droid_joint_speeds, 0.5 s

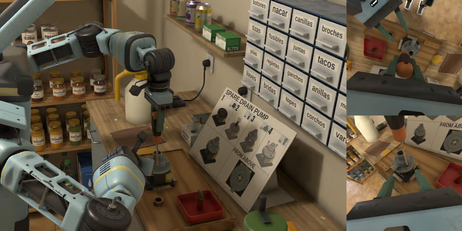R joints 72 54 -86 129 -148 38 44, 420 -78 151, 54 65 -53, 77 -64 1, 56. L joints 115 2 -99 71 -70 88 72, 467 -38 268, -1 0 -100, -9 100 0, 32. Torso joints 519. Base. Camera 79 -1225 877, 32 85 -42, 94 -33 3

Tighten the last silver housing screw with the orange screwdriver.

[0.00, 0.00, 0.00, 0.00, 0.00, 0.00, 0.00, 0.49, 0.11, -0.07, -0.19, -0.07, 0.18, -0.10, 2.14, 1.00, 0.000, 0.000, 0.000, 0.000]
